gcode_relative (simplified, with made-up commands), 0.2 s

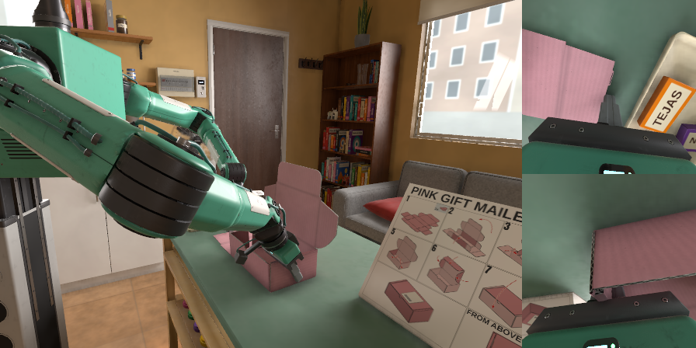R 625 -99 25, 46 21 -86, -43 90 -1, 9. L 451 247 13, -7 -2 -100, -53 85 2, 0. Base. Camera 475 -793 436, 8 97 -21, 100 -8 1

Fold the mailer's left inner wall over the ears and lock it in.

T1 G91 G1 X0.0 Y0.0 Z0.0 A0.0 B0.0 C0.0 S0.0
T2 G91 G1 X2.0 Y0.5 Z4.4 A-6.1 B4.7 C-1.0 S0.0
